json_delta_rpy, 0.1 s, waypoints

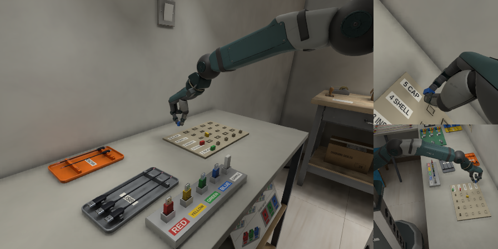R -14 -744 69, -11 0 -99, 3 -100 0, 0, tips 16 36 124, 16 57 125, 6 44 65. Base. Camera 542 -266 328, -73 -58 -35, -64 77 5

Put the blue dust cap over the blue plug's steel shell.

{"arm": {"position": {"x": -5.5, "y": 122.3, "z": 35.3}, "rotation": {"roll": -0.5, "pitch": 0.0, "yaw": -0.1}, "thumb": {"thumb_x": 0.1, "thumb_y": 5.8, "thumb_z": -1.7}, "index": {"index_x": 0.7, "index_y": -5.2, "index_z": -1.8}, "middle": {"middle_x": -0.1, "middle_y": -0.1, "middle_z": 0.8}}}
